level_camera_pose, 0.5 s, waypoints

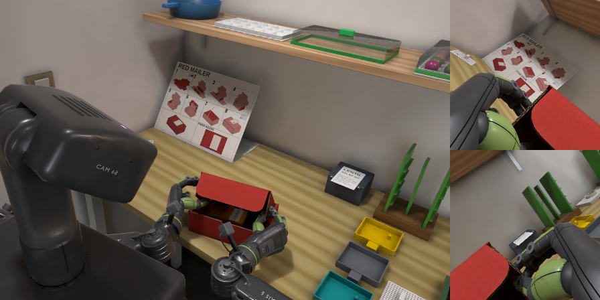R 147 602 725, 6 12 99, 96 -26 -3, 0, tips 15 38 124, 25 54 126, 6 50 124, -10 43 56, -22 41 51. L -25 601 811, 78 13 62, 58 25 -78, 41, tips 15 -18 124, 23 -75 125, 7 -73 126, -10 -41 60, -22 -40 54. Base. Camera 715, 3 50 87, 100 -6 0
R537650431506512599596474497000t500500500i500500500m500500500r500500500l500500500 L494650453578513562558525422041t500500500i500500500m500500500r500500500l500500500 B500500500

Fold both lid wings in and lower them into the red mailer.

R537651431506514599596473498000t504539478i491471484m499483489 L489650446576528558555518419038t500498500i501502500m500499499r500502505l500501505
